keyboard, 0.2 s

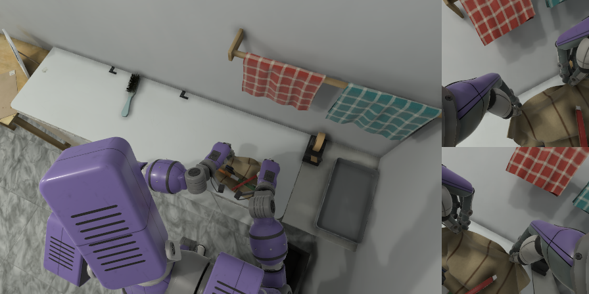R 78 1037 312, 0 92 39, 37 -36 85, 0, tips 14 40 125, 20 52 126, 4 50 125, -12 47 122. L -49 1037 367, 29 92 27, -37 37 -85, 0, tips 14 -40 125, 21 -51 126, 4 -50 125, -12 -47 122. Base. Camera 1965, -8 93 36, 100 8 0

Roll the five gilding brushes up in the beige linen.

R> d5 f8 w11 k2 j1 L> d5 f9 w12 k2 j1
